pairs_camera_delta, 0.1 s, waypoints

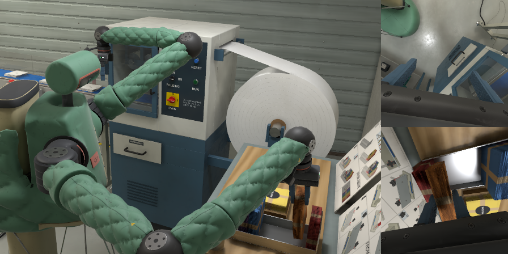R 338 224 1214, 14 87 47, -92 -6 38, 31. L -448 -271 2062, -4 92 38, -3 -38 92, 110. Base. Camera 837, 4 -92 -38

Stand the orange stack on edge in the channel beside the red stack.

R: position x=-2 y=+5 z=+4 grip=-5 | L: position x=+0 y=+0 z=+0 rotation rx=+0.0 ry=+0.0 rz=-0.1 | base forward=+0 left=+0 turn_left=+0.0
